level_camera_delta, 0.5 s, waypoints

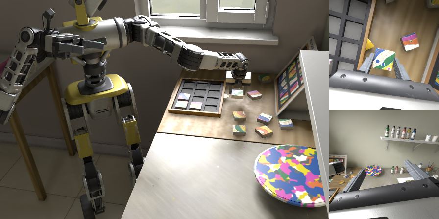R -245 414 962, 94 7 -34, -31 -31 -90, 110. L 300 876 1422, 7 94 34, 98 0 -20, 53. Base. Camera 946, -3 56 83, 100 6 0

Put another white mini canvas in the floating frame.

L468500558500567500497 B500500500
